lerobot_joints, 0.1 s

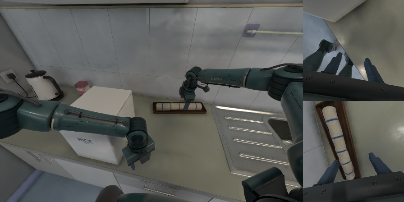R joints 97 53 -113 78 -92 64 -45, 573 -381 130, 23 -7 -97, -93 29 -24, 80. L joints 93 2 -114 102 88 -66 116, 335 -49 73, 0 1 -100, 29 -96 -1, 60. Torso joints 421. Base. Camera 111 -26 562, 75 -24 -61, -30 -95 0
{"right_j1.pos": 96.8, "right_j2.pos": 52.5, "right_j3.pos": -112.8, "right_j4.pos": 78.2, "right_j5.pos": -92.4, "right_j6.pos": 63.5, "right_j7.pos": -45.1, "right_grip.pos": 73, "left_j1.pos": 93.1, "left_j2.pos": 2.2, "left_j3.pos": -114.3, "left_j4.pos": 101.9, "left_j5.pos": 88.2, "left_j6.pos": -66.1, "left_j7.pos": 116.2, "left_grip.pos": 54, "t1.pos": 421.1, "forward.pos": 0.0, "left.pos": 0.0, "turn_left.pos": 0.0}

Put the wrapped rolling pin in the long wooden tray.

{"right_j1.pos": 97.1, "right_j2.pos": 52.9, "right_j3.pos": -112.8, "right_j4.pos": 79.0, "right_j5.pos": -92.3, "right_j6.pos": 64.1, "right_j7.pos": -44.8, "right_grip.pos": 73, "left_j1.pos": 93.1, "left_j2.pos": 2.2, "left_j3.pos": -114.3, "left_j4.pos": 101.9, "left_j5.pos": 88.1, "left_j6.pos": -66.1, "left_j7.pos": 116.2, "left_grip.pos": 54, "t1.pos": 421.0, "forward.pos": 0.0, "left.pos": -0.1, "turn_left.pos": 0.0}
